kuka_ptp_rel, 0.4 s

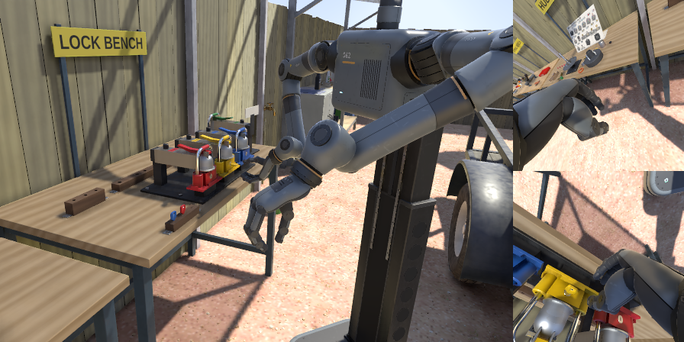R joints -3 81 -80 118 -28 -74 -27, 283 -450 947, 67 -74 -7, 0 10 -99, 34, tips 17 21 124, 26 72 125, 6 72 125, -15 73 121. L joints 64 88 -97 117 35 -29 70, 557 298 1071, 0 0 -100, -99 17 0, 24, tips 17 -27 124, 25 -67 125, 6 -67 125, -14 -67 121. Torso joints 862. Base. Camera 867 882 1437, -40 -85 -33, -91 42 3

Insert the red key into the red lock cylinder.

R: PTP_REL {A1 3.85, A2 -10.18, A3 7.38, A4 0.82, A5 9.08, A6 -8.70, A7 11.77}
R: GRIP(34.1)
L: PTP_REL {A1 -0.11, A2 0.14, A3 0.05, A4 0.21, A5 -0.28, A6 -0.05, A7 0.20}
L: GRIP(24.5)
